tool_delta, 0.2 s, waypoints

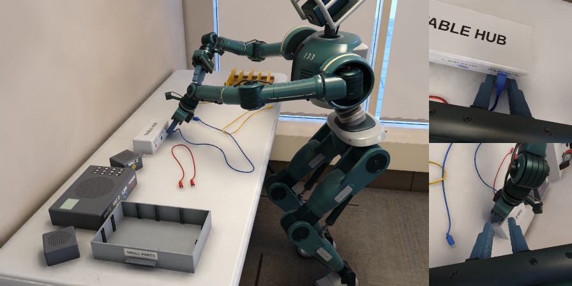R -96 587 1690, -28 63 -72, -38 -77 -52, 26. L -210 750 1580, -56 81 14, 23 -1 97, 26. Base. Camera 1525, -2 46 89, 100 4 0

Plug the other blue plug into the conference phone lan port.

R488482507511499501504 L507501479
